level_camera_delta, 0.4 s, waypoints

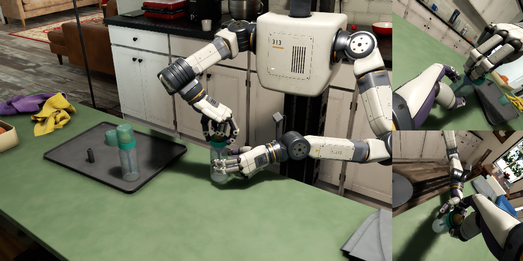R 40 546 973, 0 100 0, 97 0 -25, 45, tips 14 16 124, 24 76 126, 6 76 126, -10 43 56, -22 41 51. L 43 617 971, -85 26 46, 47 0 88, 47, tips 16 -17 124, 24 -78 125, 6 -78 126, -10 -43 56, -22 -41 51. Base. Camera 686, -2 47 88, 100 5 0

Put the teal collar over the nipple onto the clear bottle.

R500502500500599500486t502519497i499491499m500490498r500499500l501499501 L500500500500500500486t502468491i498517497m500517495r500501499l500500500 B500500500
